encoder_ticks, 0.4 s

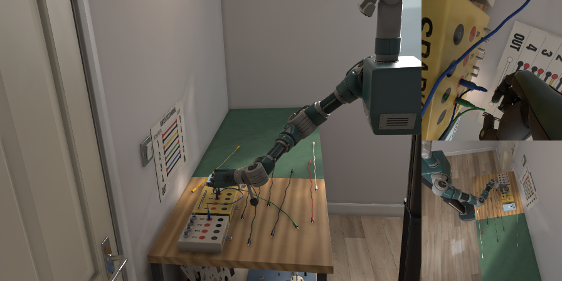R joints 49 15 -85 71 -21 -81 30, 650 -97 105, 39 -84 -38, 91 42 1, 11, tips 18 29 106, 18 65 108, 6 43 74, -10 40 66, -21 39 59. Torso joints 875. Base. Camera 318 1413 851, 21 -91 -34, -98 -20 -8
2610,2220,1082,2859,1810,1123,2390,11,18,29,106,18,65,108,6,43,74,-10,40,66,-21,39,59,875,0,0,2048

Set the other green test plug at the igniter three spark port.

2611,2267,1163,3078,1944,1024,2355,10,18,29,106,18,65,107,6,43,74,-10,40,66,-21,39,59,874,0,0,2048
